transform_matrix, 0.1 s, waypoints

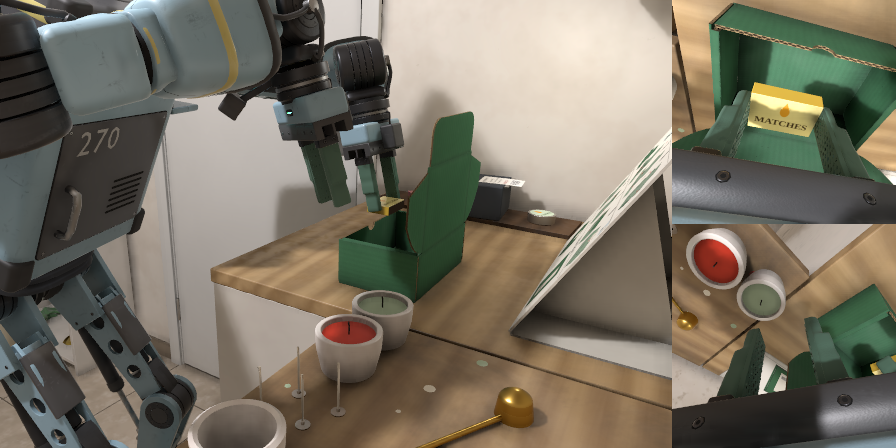R 521 -163 1029, 27 5 -96, -64 76 -14, 36. L 555 33 976, 23 -8 -97, 31 95 0, 55. Base. Camera 678 -759 1185, -24 92 -30, 97 25 1
right matrix: -0.722 -0.638 0.267 0.521 -0.651 0.758 0.049 -0.163 -0.234 -0.138 -0.962 1.029; gripper: 0.036
left matrix: -0.922 0.307 0.234 0.555 0.297 0.952 -0.080 0.033 -0.248 -0.004 -0.969 0.976; gripper: 0.055
base: 0.000 0.000 0.000

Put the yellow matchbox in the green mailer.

right matrix: -0.728 -0.632 0.266 0.522 -0.645 0.763 0.046 -0.163 -0.232 -0.138 -0.963 1.030; gripper: 0.037
left matrix: -0.926 0.303 0.223 0.588 0.294 0.953 -0.071 0.021 -0.234 0.000 -0.972 0.956; gripper: 0.049
base: 0.000 0.000 -0.001
